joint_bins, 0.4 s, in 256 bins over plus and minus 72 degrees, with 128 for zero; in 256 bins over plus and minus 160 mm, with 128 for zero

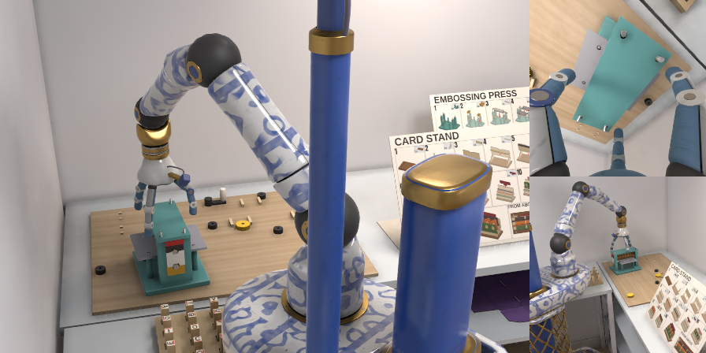R joints -15 37 -22 95 17 52 -76, 554 -12 160, -1 0 -100, 46 89 -1, 140, tips 0 -73 146, 69 41 147, -69 42 147. Torso joints 578. Base. Camera -630 857 935, 63 -65 -43, -72 -70 -1

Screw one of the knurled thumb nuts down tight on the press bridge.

128 127 128 128 127 129 128 254 128 129 128 128 128 128 128 128 128 128 128 128 128
